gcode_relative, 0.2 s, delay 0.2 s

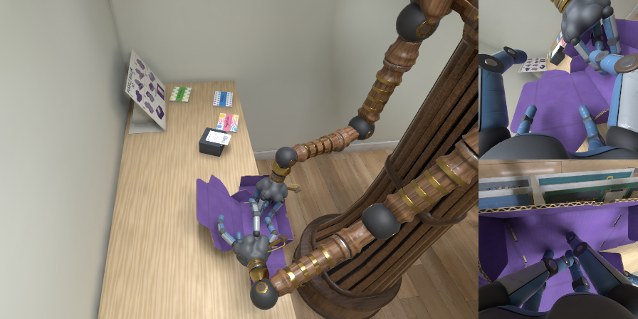R 590 -5 29, 28 24 -93, 69 62 37, 0, tips 0 28 160, 30 5 190, -1 37 190, -31 4 189. L 689 102 164, 1 -98 -18, -97 3 -23, 155, tips 0 87 179, 87 0 179, 0 -87 179, -87 -1 179. Base. Camera 846 663 1107, -14 -67 -73, -99 16 5

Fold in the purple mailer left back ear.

T1 M100 (index) 0.6 -1.0 0.0
T2 G91 G1 X-12.3 Y1.4 Z1.0 A-0.7 B-1.4 C-0.9 S155.2
